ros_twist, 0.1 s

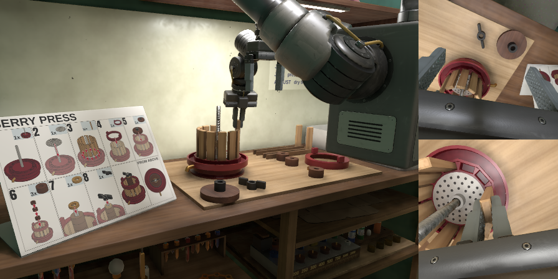R 586 24 986, 21 -12 -97, -47 -88 1, 11. L 363 134 1132, 0 0 -100, 0 100 0, 110. Base. Camera -278 831 1169, 77 -60 -20, -61 -79 2

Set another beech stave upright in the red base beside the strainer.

right_twist: {linear: {x: -0.003, y: 0.007, z: -0.035}, angular: {x: 0.00, y: 0.00, z: -0.05}}
right_gripper: {position: 0.000}
left_twist: {linear: {x: 0.000, y: 0.000, z: 0.000}, angular: {x: 0.00, y: 0.00, z: 0.00}}
left_gripper: {position: 0.110}
cmd_vel: {linear: {x: 0.000, y: 0.000}, angular: {z: 0.00}}
